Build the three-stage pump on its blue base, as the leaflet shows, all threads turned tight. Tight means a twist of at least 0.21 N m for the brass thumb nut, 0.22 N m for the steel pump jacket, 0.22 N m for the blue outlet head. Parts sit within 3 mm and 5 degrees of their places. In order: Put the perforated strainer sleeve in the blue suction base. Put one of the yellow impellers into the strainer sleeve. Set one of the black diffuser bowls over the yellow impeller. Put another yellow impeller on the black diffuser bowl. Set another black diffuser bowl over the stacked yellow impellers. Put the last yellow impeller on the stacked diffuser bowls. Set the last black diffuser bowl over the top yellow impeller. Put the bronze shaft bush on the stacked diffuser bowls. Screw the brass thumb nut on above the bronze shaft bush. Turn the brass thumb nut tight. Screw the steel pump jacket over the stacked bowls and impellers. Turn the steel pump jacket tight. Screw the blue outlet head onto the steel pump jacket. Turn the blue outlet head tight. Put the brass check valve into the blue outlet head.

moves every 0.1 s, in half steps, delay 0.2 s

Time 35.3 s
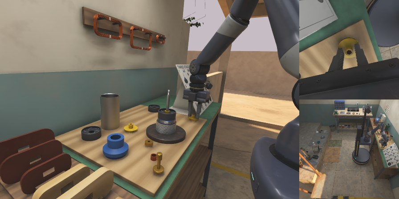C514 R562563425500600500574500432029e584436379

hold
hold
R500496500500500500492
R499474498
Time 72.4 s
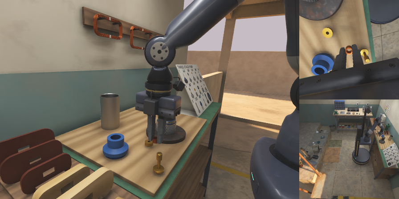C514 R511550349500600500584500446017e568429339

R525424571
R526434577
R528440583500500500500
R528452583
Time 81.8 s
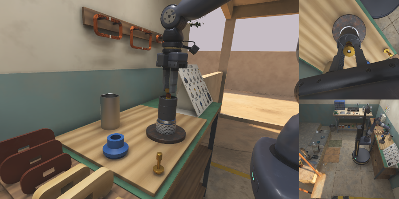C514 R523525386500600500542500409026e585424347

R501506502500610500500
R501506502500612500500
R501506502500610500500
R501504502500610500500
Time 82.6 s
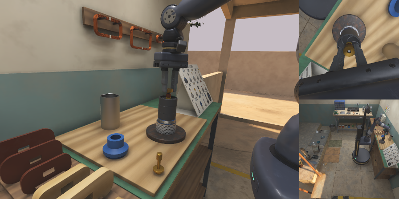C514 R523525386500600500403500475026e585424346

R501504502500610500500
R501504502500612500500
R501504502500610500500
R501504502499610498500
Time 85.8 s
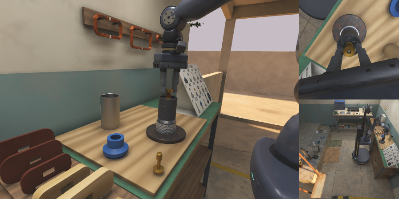C514 R523526386500600500415500447036e585424347

R501500502500392500500
R503498501500394500500
R502498499500394500500
R500500500500394500500
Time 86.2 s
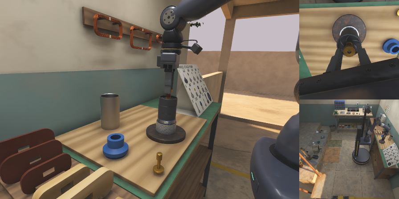C514 R523526386500600500480500402036e585424347

R500500500500392500500
R503498501498392501500
R503498501498394501500
R502500499500394500500
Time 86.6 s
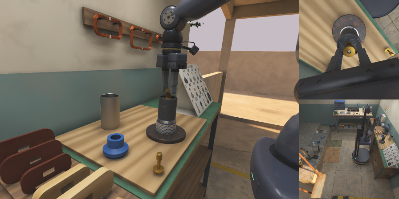C514 R523525386500600500565500424036e585424347

R500500500500394500500
R500498500500394500500
R503498501501400502500
R503500501501436502500
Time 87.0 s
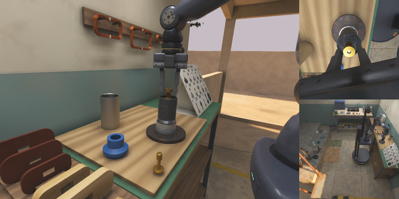C514 R523525386500600500599499483036e585424347

R503500501500478500500
R500500500
R500498500500500500481
hold
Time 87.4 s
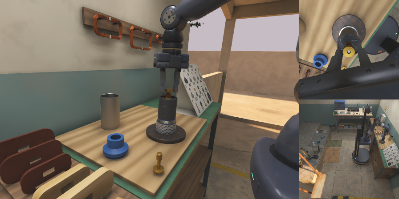C514 R523525386500600500598500522036e585424347

hold
hold
R503500501500508500500
R503500501500546500500
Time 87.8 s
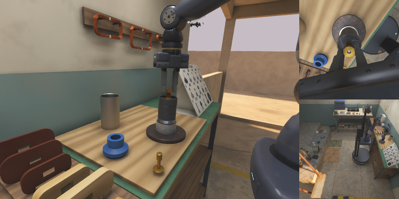C514 R523525386500600500598500522026e585424347

R502500499500586500500
R502500499500604500500
R502500499500606500500
R500500500500606500500
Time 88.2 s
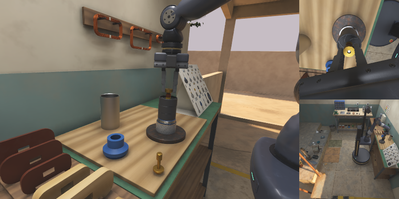C514 R523525386500600500598500478026e585424347

R501500502500606500500
R501500502500606500500
R501500502500606500500
R500500500500606500500
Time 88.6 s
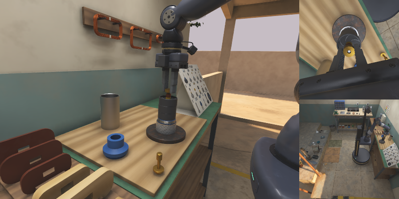C514 R523525386500600500552500415026e585424347

R500500500502608499500
R501500502502608499500
R501500502500606500500
R501500502500606500500
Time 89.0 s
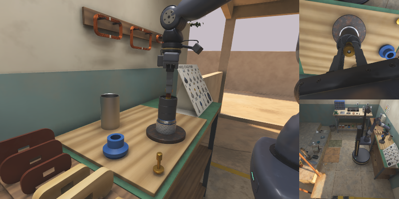C514 R523525386500600500465500406026e585424347

R501500502502608499500
R501500502502606499500
R501498502502608499500
R501498502502608499500
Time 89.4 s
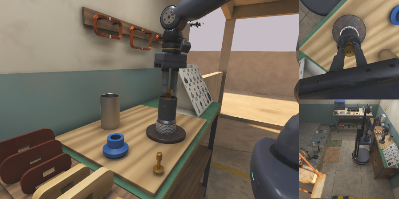C514 R523525386500600500408500460026e585424347

R501498502502608499500
R501498502502606499500
R501498502500606500500
R501498502500608500500
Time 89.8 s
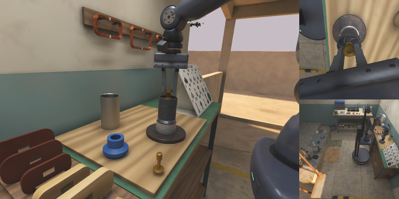C514 R523525386500600500404500529026e585424347

R501498502502608499500
R503498501502608499500
R503498501500608500500
R503498501500608500500
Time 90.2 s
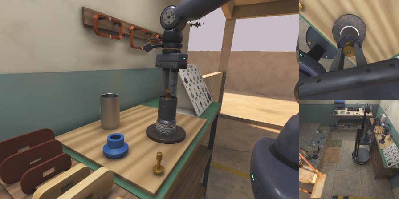C514 R523526386500600500463500593026e585424347

R503498501502600499500
R503498501500564500500
R503498501500522500500
hold
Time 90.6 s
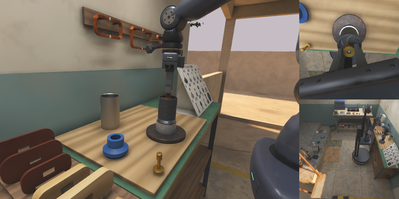C514 R523526386500600500529500596026e585424347

hold
R503498501500500500510
hold
hold
hold
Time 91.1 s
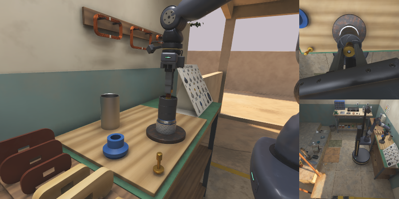C514 R523525386500600500531500595030e585424347

R500500500500492500500
R500500500500454500500
R500500500500414500500
R502498499500396500500
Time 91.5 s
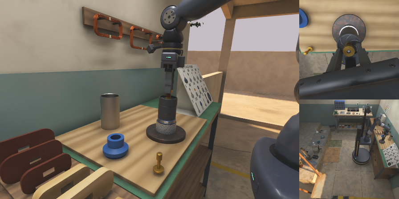C514 R523525386500600500529500596036e585424347

R502498499500394500500
R503500501500394500500
R501500502500392500500
R501500502498392501500
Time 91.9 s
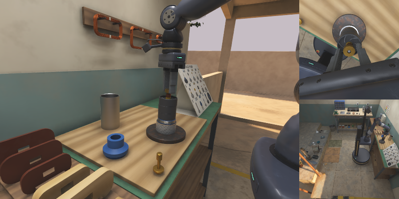C514 R523525386500600500460500591036e585424347

R502498499498394501500
R502498499500394500500
R502500499500394500500
R501500502500394500500
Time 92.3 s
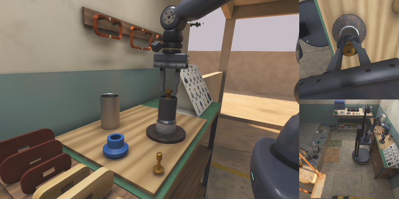C514 R523525386500600500403500524036e585424347

R501500502500396500500
R500498500500392500500
R502500499500392500500
R503500501498392501500
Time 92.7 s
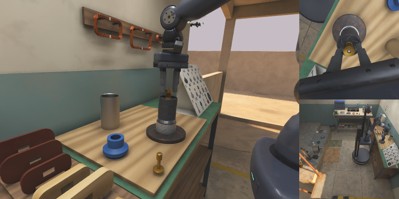C514 R523525386500600500410500456036e585424347

R503498501498394501500
R500498500500394500500
R500500500500392500500
R500500500500392500500
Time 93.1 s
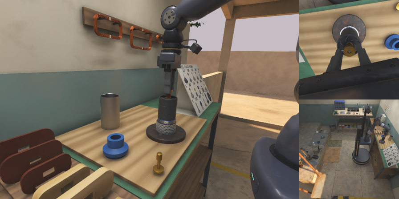C514 R523525386500600500479500402036e585424347

R503498501500394500500
R503498501500394500500
R502500499500392500500
R500500500500392500500
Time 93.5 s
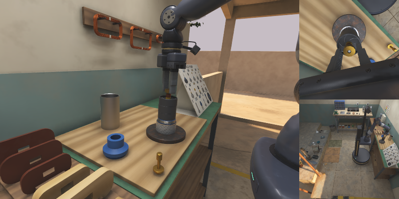C514 R523525386500600500556500417036e585424347

R500500500500392500500
R503498501500394500500
R503498501498400501500
R503500501498436501500
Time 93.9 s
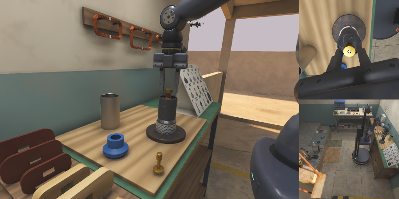C514 R523525386500600500596500474036e585424347

R500500500
hold
R502498499500500500481
R503500501
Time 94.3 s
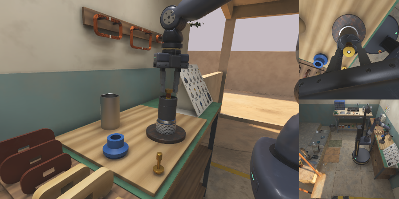C514 R523525386500600500598500521036e585424347

hold
hold
hold
hold
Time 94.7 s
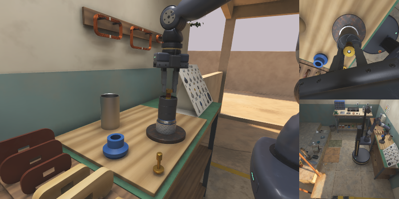C514 R523525386500600500598500521027e585424347

R503500501500508500500
R503500501500546500500
R503500501502586499500
R501500502502604499500
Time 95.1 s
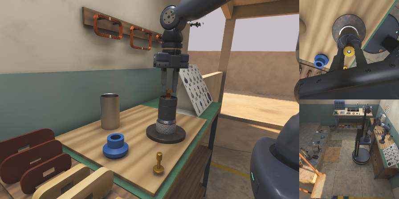C514 R523525386500600500600500507026e585424347

R500500500500604500500
R500500500500608500500
R501500502500608500500
R501500502500606500500
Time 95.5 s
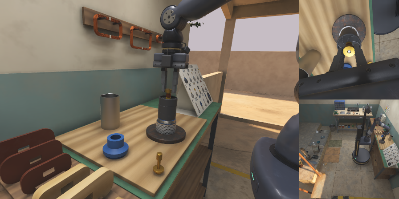C514 R523525386500600500582500442026e585424347

R501500502502606499500
R501500502502606499500
R501500502500606500500
R501500502500608500500
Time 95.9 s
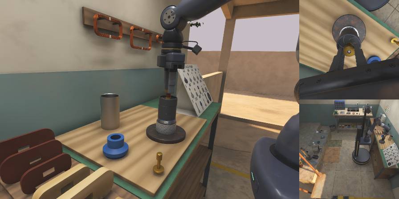C514 R523525386500600500505500400026e585424347

R501500502500606500500
R501500502500608500500
R501500502500606500500
R501500502502606499500
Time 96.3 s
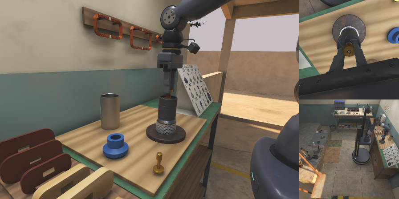C514 R523525386500600500439500421026e585424347

R501500502502608499500
R501500502500608500500
R501500502500608500500
R501500502500608500500
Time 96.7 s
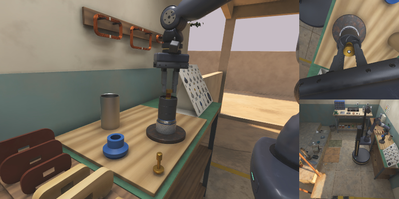C514 R523526386500600500400500499026e585424347

R501500502500606500500
R501500502500608500500
R501500502500606500500
R503500501500608500500
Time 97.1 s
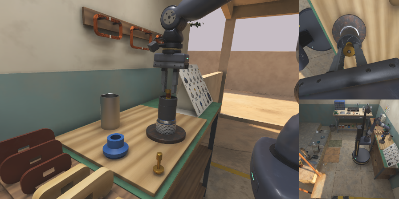C514 R523526386500600500423500564026e585424347

R503500501499608498500
R503500501499606498500
R503500501500600500500
R503500501500564500500
